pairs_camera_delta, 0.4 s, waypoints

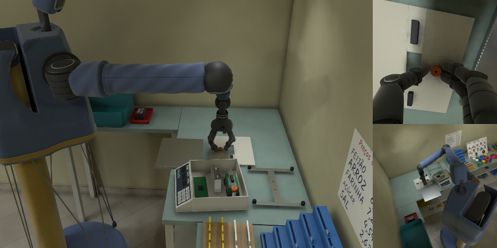R 182 122 1852, 1 87 49, -100 3 -3, 29, tips 0 -27 177, 15 25 178, -15 25 178. Base. Camera 1048, -1 -87 -49

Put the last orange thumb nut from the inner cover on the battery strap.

position x=-1 y=+0 z=+1 rotation rx=+0.1 ry=+0.0 rz=+0.0 grip=-9 thumb thumb_x=+0 thumb_y=+5 thumb_z=+0 index index_x=+0 index_y=-5 index_z=+0 middle middle_x=+0 middle_y=-4 middle_z=+0 | base forward=+0 left=+0 turn_left=+0.0
